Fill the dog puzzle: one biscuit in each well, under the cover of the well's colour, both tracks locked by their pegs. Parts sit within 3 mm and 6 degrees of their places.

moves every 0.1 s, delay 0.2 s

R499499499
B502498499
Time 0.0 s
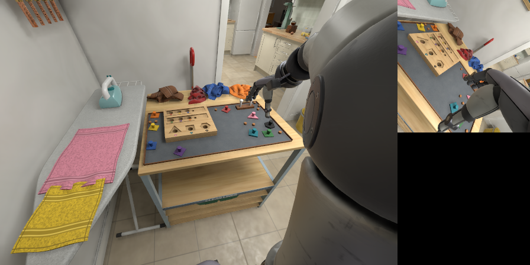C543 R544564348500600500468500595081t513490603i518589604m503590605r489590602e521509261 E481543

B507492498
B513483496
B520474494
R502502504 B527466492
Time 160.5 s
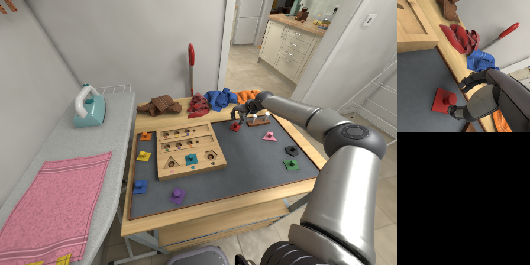C547 R545624385500600500454500589036t512515604i520563605m505564605r492534555e577561297 E488547

R499504498t500504500i500496500m500496500
R499508498t500505500i500495500m500495500
R500510498i500495500m500495500
R500509499t500504500i500495500m500495500
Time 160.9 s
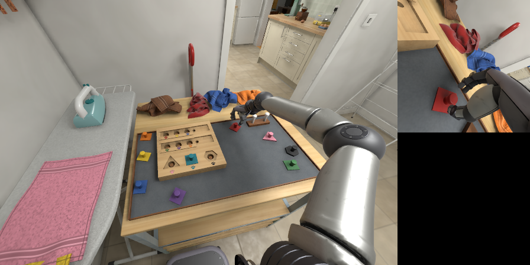C547 R545626385500600500454500589030t512518604i520560605m505561605r492534555e577561297 E488547

Rt500504500i500495500m500495500
R499503499i500495500m500495500
Rt500504500i500495500m500495500
Rt500504500i500495500m500495500
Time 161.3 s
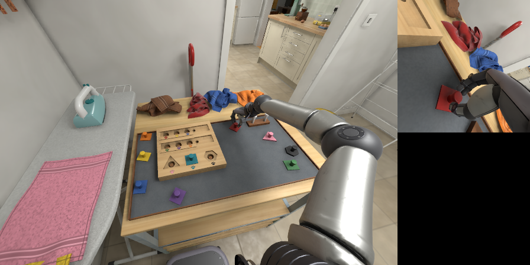C547 R545628385500600500454500589021t513522604i520555605m505555605r492534555e577562297 E488547

Rt500504500i500494500m500495500
Rt500501500i500498500m500499500
Rt501506498i499497498m500498498r500500499
Rt501510497i499496498m500496498r500500497
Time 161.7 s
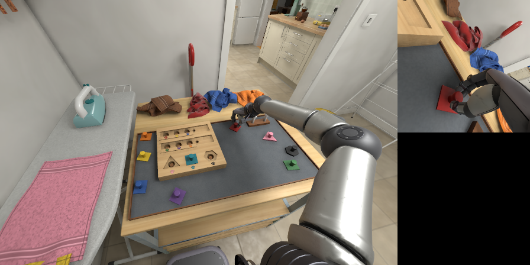C547 R545628385500600500454500589016t512523605i520551606m505551606r492534555e577562297 E488547

R499495499501501500500t501512497i499494498m500495498
R498487499501502500500t501511497m500495498
R491476497501506500500t501511497i499493498m500494498r500500498
R478465494502511501500r500500498
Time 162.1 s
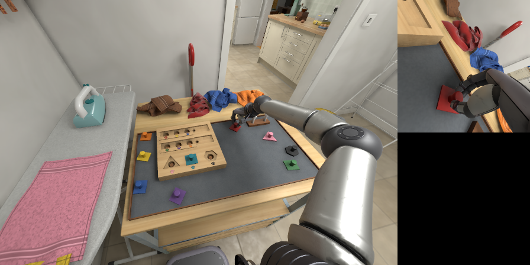C547 R545626385500600501455499589014t513525604i520551606m505551605r492534552e577562297 E488547

R461464491503518502500r500500498
R447471487505523503500e456436499
R441481485505527503500r500500498e426426501
R441489485506528503500e402429499
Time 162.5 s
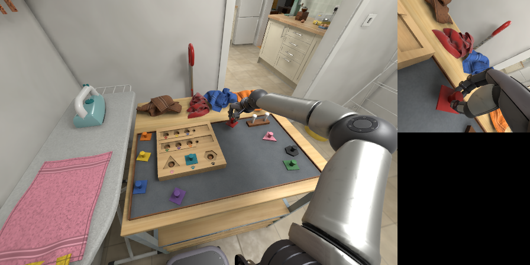C547 R534617383498600504470496595014t513525604i520551606m505551605r492534550e572549296 E488547

R445494485506528504500e392446495
R445498485505527504500r500501498e398467492
R443500485505525504500e413485490
R446502487504521504500
